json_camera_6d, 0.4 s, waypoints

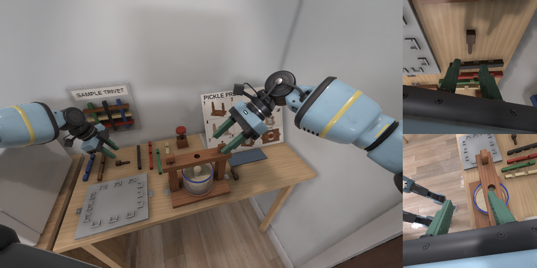R 59 23 472, -69 66 29, -27 -61 74, 59. L -375 77 693, 35 61 71, -7 -74 67, 32. Base. Camera 592, 0 -77 -64
{"right": {"position": [0.059, 0.023, 0.472], "rotation": [-0.668, -0.434, -0.605, -0.273, -0.613, 0.741], "gripper": 0.059}, "left": {"position": [-0.375, 0.077, 0.693], "rotation": [-0.934, 0.285, 0.217, -0.068, -0.737, 0.673], "gripper": 0.032}, "base": [0.000, 0.000, 0.000]}

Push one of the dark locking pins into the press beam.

{"right": {"position": [0.059, 0.023, 0.472], "rotation": [-0.667, -0.434, -0.605, -0.274, -0.613, 0.741], "gripper": 0.059}, "left": {"position": [-0.395, 0.086, 0.711], "rotation": [-0.909, 0.414, 0.043, -0.250, -0.626, 0.739], "gripper": 0.032}, "base": [0.000, 0.000, 0.000]}
